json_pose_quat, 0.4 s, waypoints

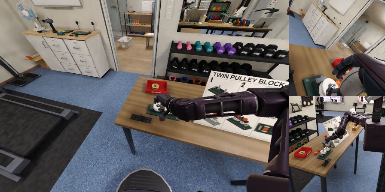R 455 -49 111, 23 16 -96, 88 39 28, 28, tips 13 19 104, 19 60 105, 5 60 105, -9 34 55, -17 33 50. Base. Camera 131 3 526, 68 5 -73, 7 -100 0
{"arm": {"position": [0.455, -0.049, 0.111], "rotation": [0.057, 0.535, 0.833, 0.130], "gripper": 0.028, "thumb": [0.013, 0.019, 0.104], "index": [0.019, 0.060, 0.105], "middle": [0.005, 0.060, 0.105], "ring": [-0.009, 0.034, 0.055], "little": [-0.017, 0.033, 0.050]}, "base": [0.000, 0.000, 0.000]}

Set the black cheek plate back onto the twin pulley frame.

{"arm": {"position": [0.433, 0.008, 0.108], "rotation": [0.163, 0.356, 0.918, 0.066], "gripper": 0.030, "thumb": [0.013, 0.018, 0.105], "index": [0.020, 0.060, 0.105], "middle": [0.005, 0.061, 0.105], "ring": [-0.008, 0.034, 0.056]}}
